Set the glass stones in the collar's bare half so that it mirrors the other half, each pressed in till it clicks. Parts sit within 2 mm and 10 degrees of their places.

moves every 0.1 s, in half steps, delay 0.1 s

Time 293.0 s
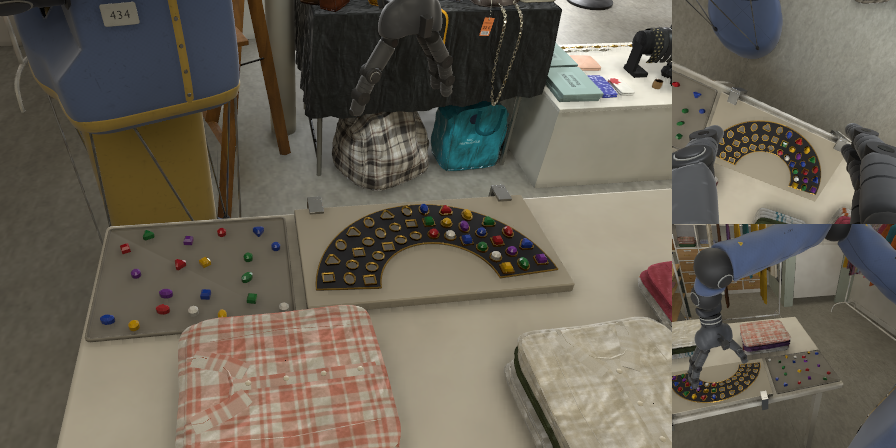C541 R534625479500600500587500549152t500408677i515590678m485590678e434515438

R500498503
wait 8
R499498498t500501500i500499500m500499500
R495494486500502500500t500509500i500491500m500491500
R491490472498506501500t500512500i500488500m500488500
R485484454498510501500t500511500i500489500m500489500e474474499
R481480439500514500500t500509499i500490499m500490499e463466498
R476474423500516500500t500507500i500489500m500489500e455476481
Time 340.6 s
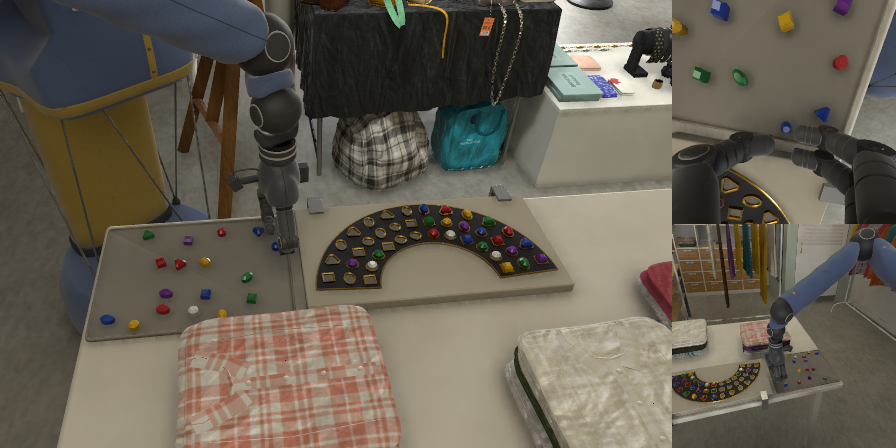C541 R482678440500600500470500595020t500478659i515520660m485520660e392537413

hold
hold
hold
R501510504
R501522504500502500500
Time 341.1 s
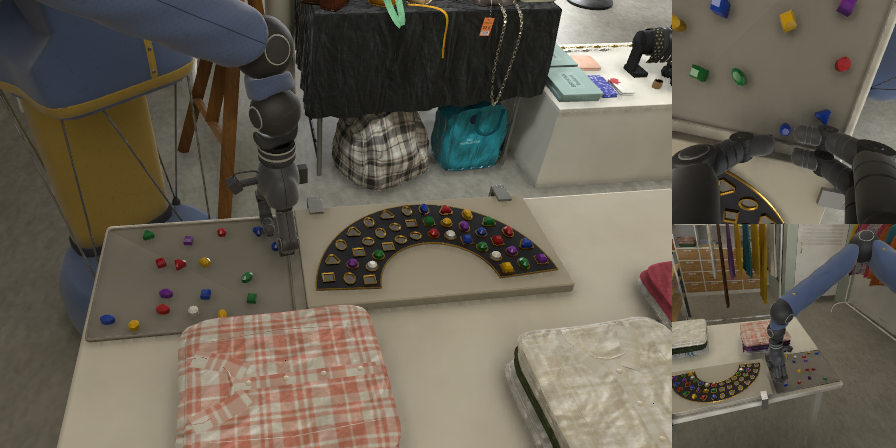C541 R482680441500600500470500595020t500478659i515520660m485520660e391538412

R501522504
R500512503
hold
hold
R500498503
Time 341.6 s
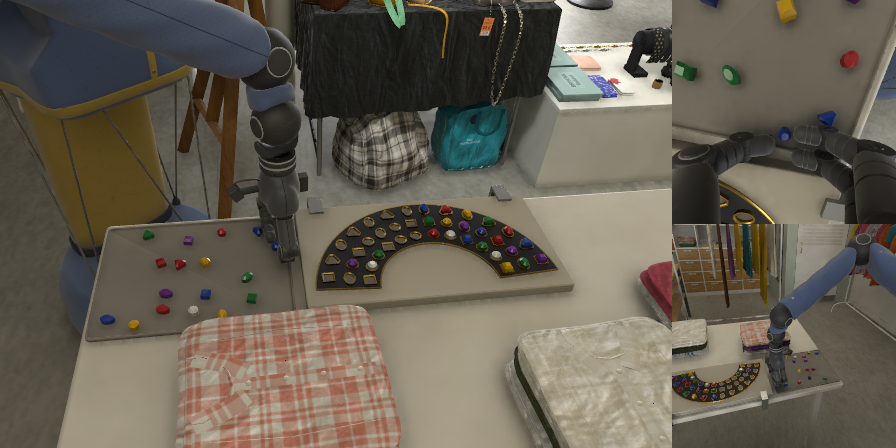C541 R482683441500600500470500596020t500478659i515520660m485520660e392541412

hold
Rt500505500i500496500m500495500
Rt500506500i500495500
Rt500506500i500495500m500495500
Rt500504500i500495500m500495500
Rt500503500i500495500m500495500
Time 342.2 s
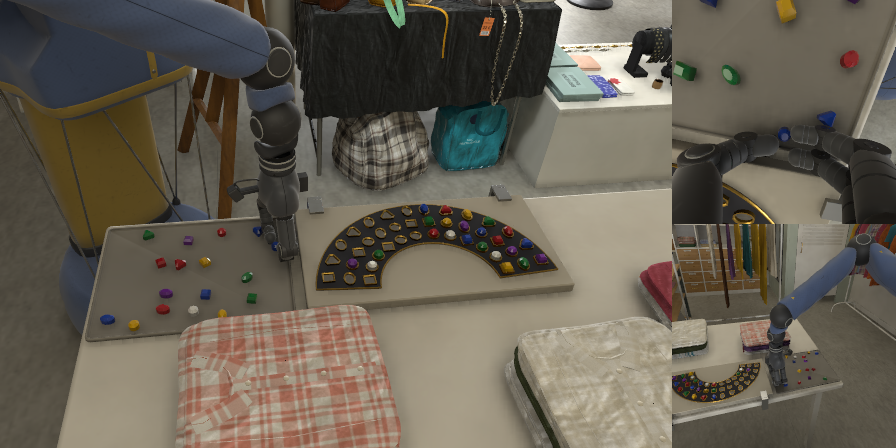C541 R482683441500600500470500596009t500484659i515516660m485515660e392541412

Rt500498500i500499500m500495500
Ri500500499m500495500
Rt500501499i500498499m500500499
Rt500504499i500497499m500499499
Rt500505498i500496499
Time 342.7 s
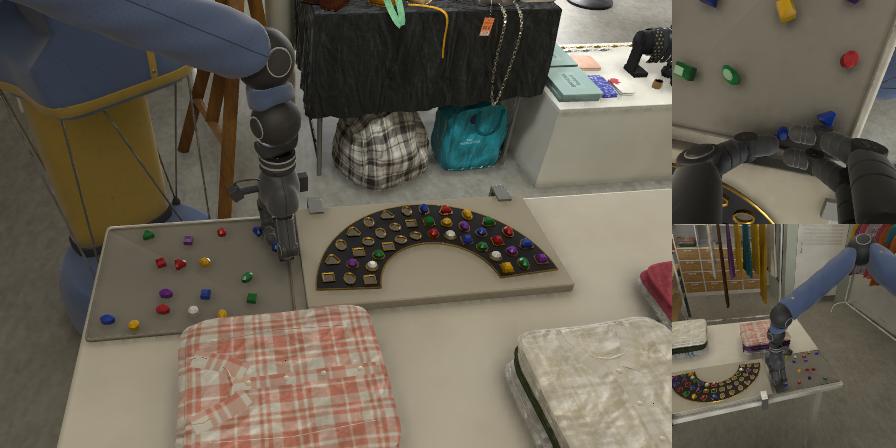C541 R482683441500600500470500596007t500483659i515514660m485510660e392541412

R500496503
R500492503
R502484503500498500500i500495498
R507470502500490500500
R515458504500480500500
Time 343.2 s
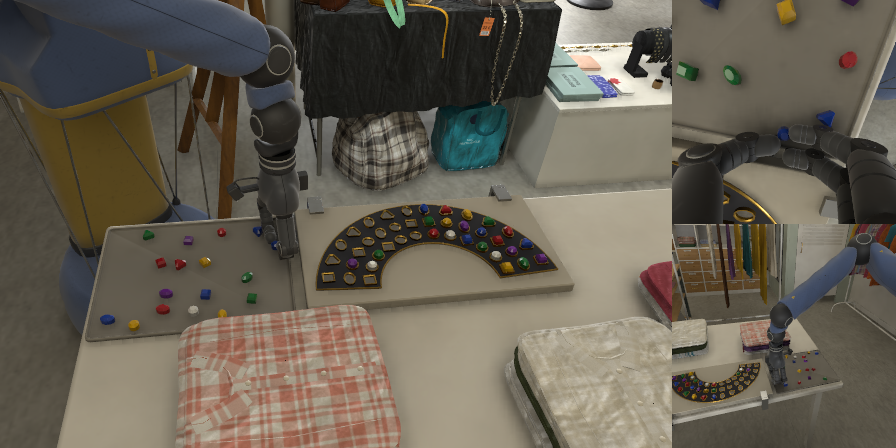C541 R482681441500600500469500595006t500484659i515515661m485509659e392539412

R535450503500474500500e519468525
R555450503500474500500
R575458503498474501500
R587468502498474501500
R595476503500474500500
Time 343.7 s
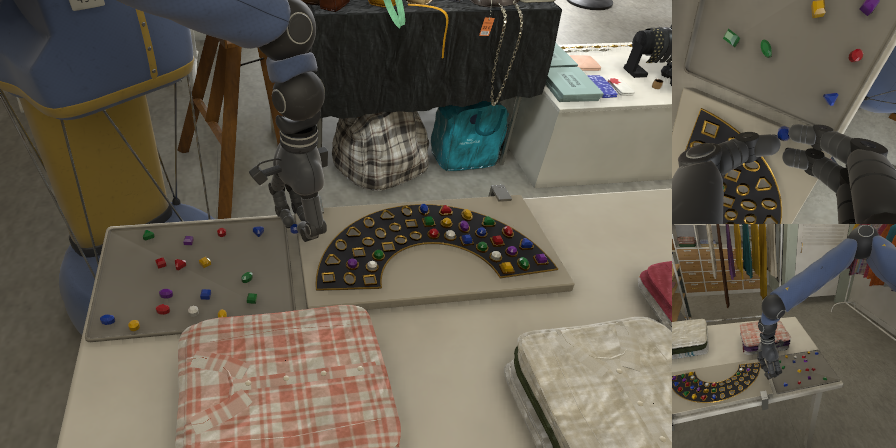C541 R495670441500600500449499586006t500484659i515515661m485509659e402533422

R595486503499474498500e573506550
R589498505499472498500e573512550
R581506504499472498500
R564516502499474498500e554538525
R547522502499476498500e539548508
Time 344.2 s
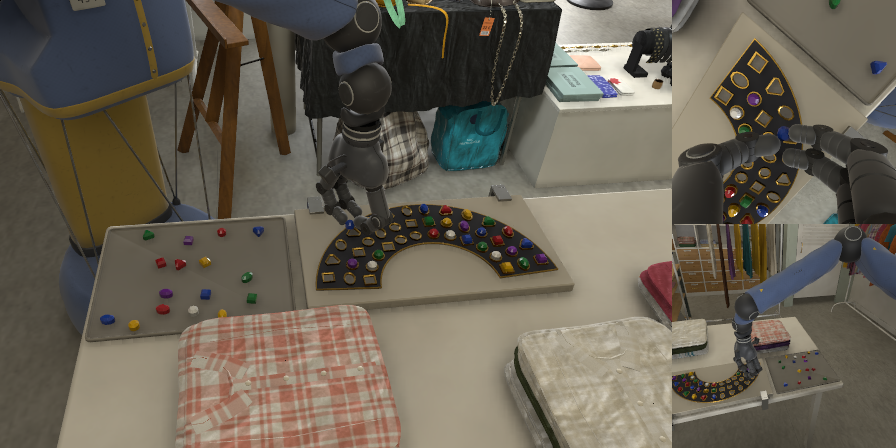C541 R518669442499600500429499571006t500484659i515515661m485509659e419536433

R527520502499480498500
R512516503499486498500
R504506502499492498500
hold
hold
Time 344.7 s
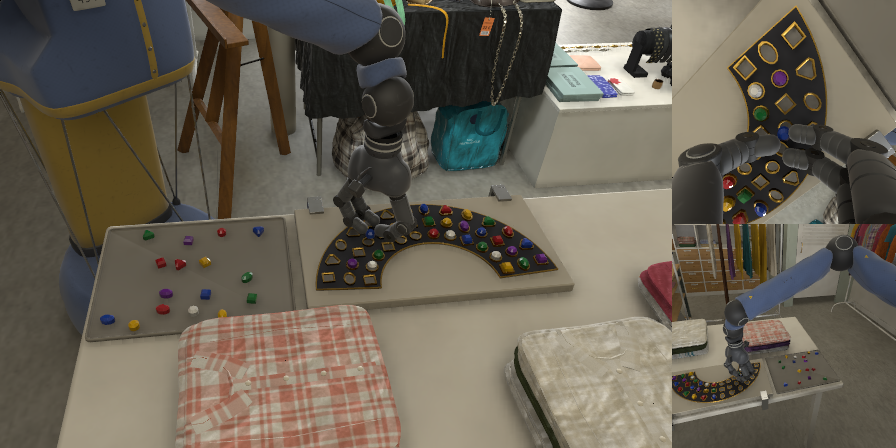C541 R524674442500600500420500560006t500484659i515515661m485509659e423540434

R500498503
hold
R496506505
R495514506500502500500
R496516505
R500512503
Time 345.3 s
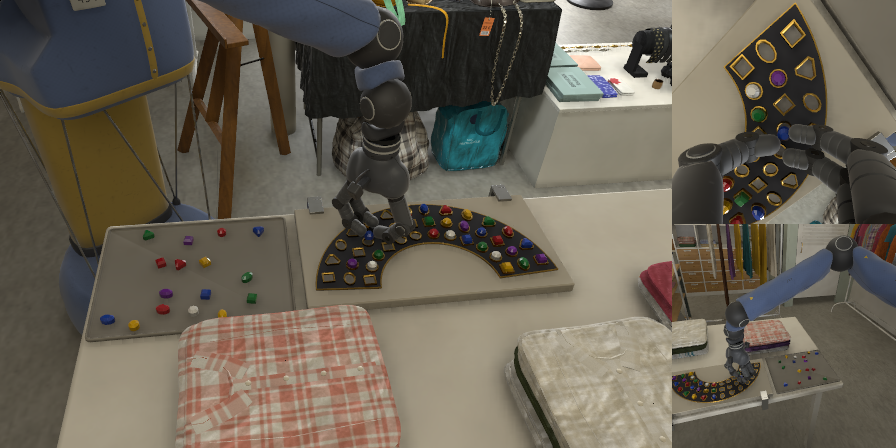C541 R523676442500600500421500561006t500484659i515515661m485509659e423542433

R500508503
R500506503
hold
Rt500503499
Rt500503498i500495497
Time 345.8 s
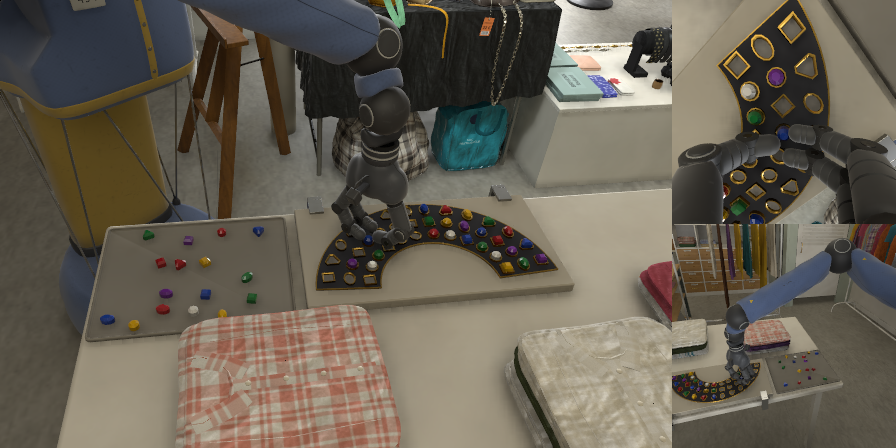C541 R523678442500600500421500561006t500484659i515514661m485509659e423543433

hold
Rt500503499i500496498
R500496503t500501500i500499500
R500492503t500499500i500501500m500501500
R498482501t500498500i500503500m500503500
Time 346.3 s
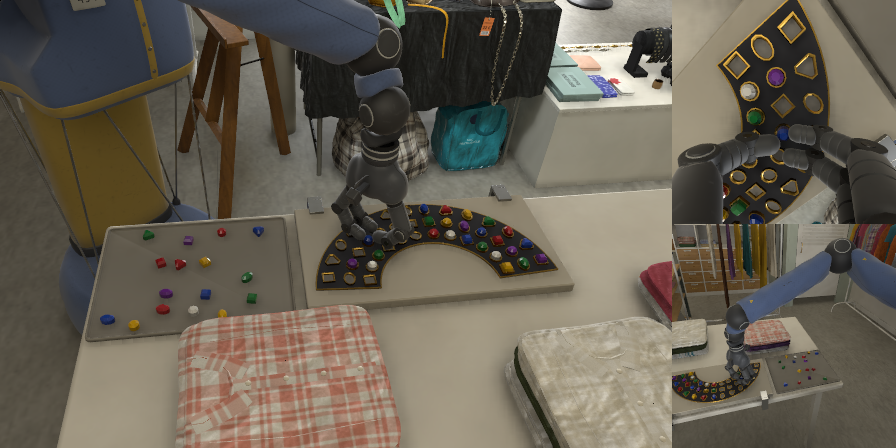C541 R523678442500600500421500561006t500484659i515514661m485509659e423543433

R498472501t500496500i500504500m500504500
R498476501t500498500i500503500m500506500
Ri500501500
Rm500504501
R501498502
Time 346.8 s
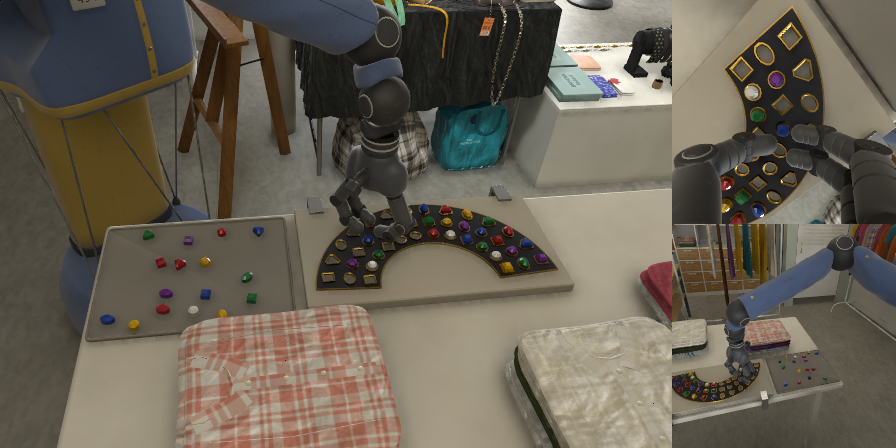C541 R523674442500600500421500561013t500481659i515518661m485515659e422541433

Rt500506499i500495499m500496500
R500498503i500494499m500495500
R500500503
Rt500504500i500495500m500495500
R501502502t500503500i500495500m500495500
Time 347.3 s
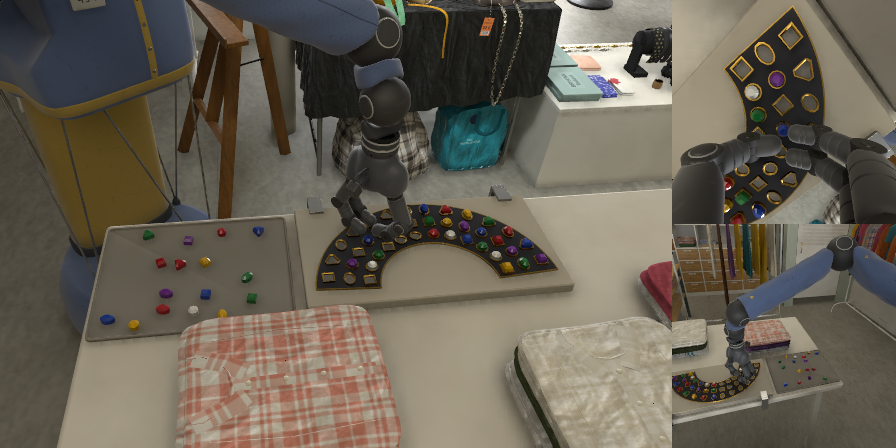C541 R523674442500600500421500561003t500486658i515512660m485512660e422541433

Rt500503500m500495500
R500502503t500504500i500496500
R500500503t500501499i500499499m500499499
R500502503t500504497i500496498m500496498
R501502502t500507496i500494497m500494497
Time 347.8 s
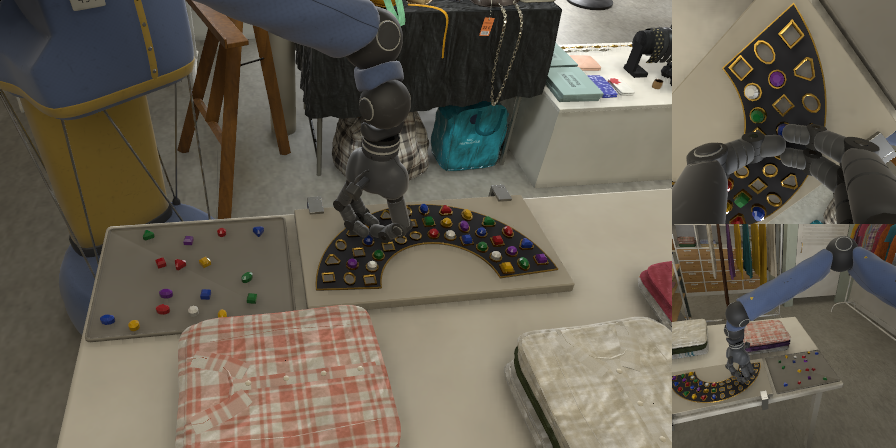C541 R523675442500600500421500561000t500491658i515507659m485507660e422541433

R500504503t500508496i500494497m500493497
R500506503t500505497i500496498m500496498
R500510503t500501500i500499500m500499500
R500516503t500499501i500501501m500501500
R500524503t500502500i500498501m500498500
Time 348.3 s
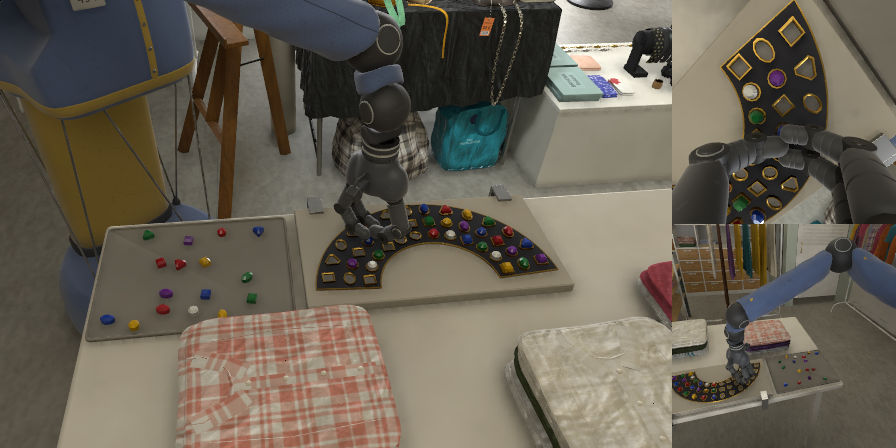C541 R523677442500600500421500561000t500493656i515505657m485505659e423543433

R500532503t500505498i500496499m500495497
R500538503t500506498i500495499m500494497
R500540503i500495500
R498534501t500505500
R497518502
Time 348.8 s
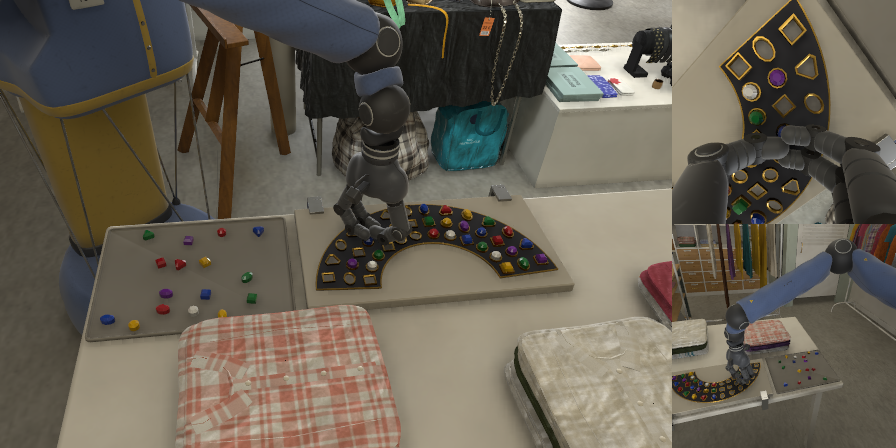C541 R523678442500600499421501561000t500494653i515506655m485504657e424544433

R497498502
R498482504
R498468504e491480502
R494460505
R489462506t500503498i500496499m500497498
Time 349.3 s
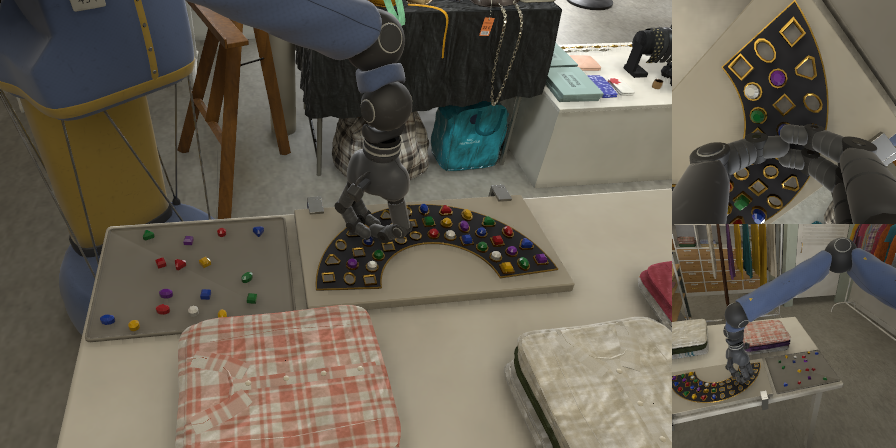C541 R523674442500600500421500561000t500494656i515505658m485504659e422539434

R492478503
Ri500497499
hold
hold
Rt500501500i500499500m500499500
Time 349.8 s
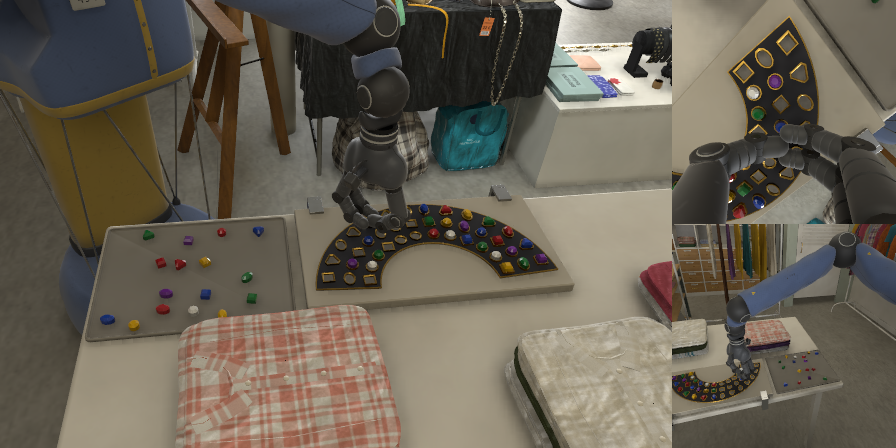C541 R522670442500600500421500561000t500494656i515505659m485505659e421538433

Rt500499502i500501501m500501501
R491494504t500497502i500502501m500502501
R478486507t500493501i500507501m500506500
R457484510t500488501i500512501m500512500
R435488514500502500500t500487500i500513500m500513500
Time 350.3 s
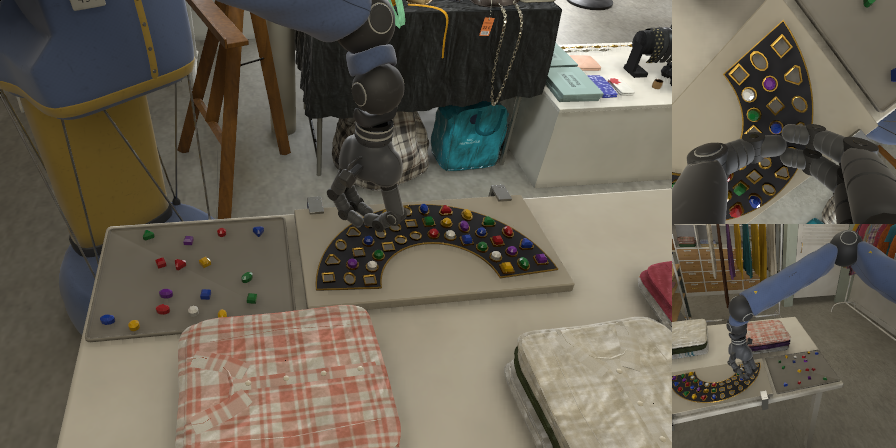C541 R517669443500600500421500561001t500487658i515511660m485510660e416536431

R417494520t500491500
R400496523e433480461
R391498525501502502500e427482460
R387502526m500501500e426488458
R393510524501502502500e433496461
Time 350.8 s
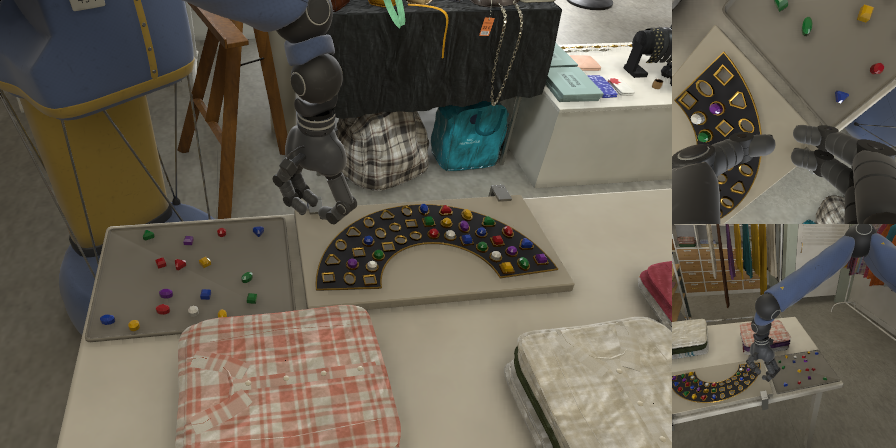C541 R491668448501600500422501562019t500478658i515520660m485520660e398530420

R403520524
R419530519501502502500
R441536515
R463536511500502503500
R482528506
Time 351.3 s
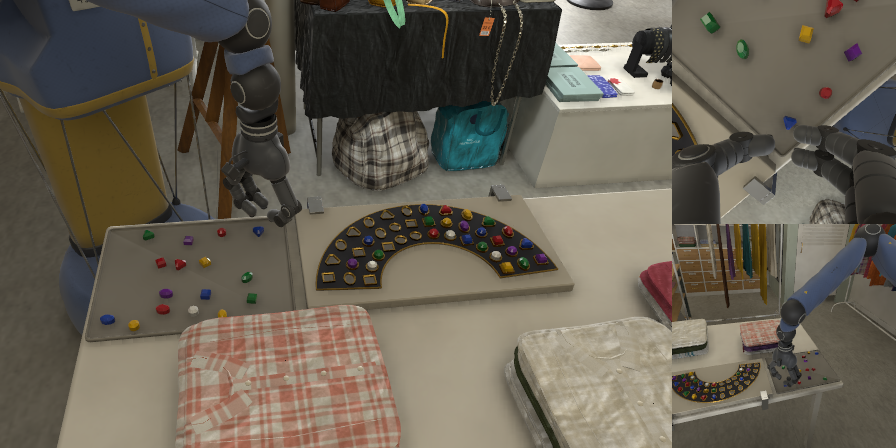C541 R473676452501600500423500564020t500478658i515520660m485520660e388533413

R494518505
hold
hold
hold
R498510501
R498522501e506516495
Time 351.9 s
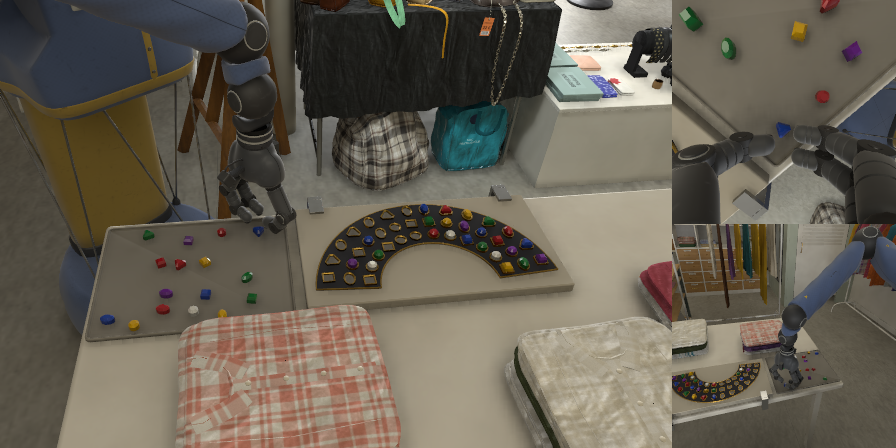C541 R472679452500600500423500564020t500478658i515520660m485520660e389535413

R498522501e506516495
R500512503e504512495
R500504503e501510494
Re500504497
hold
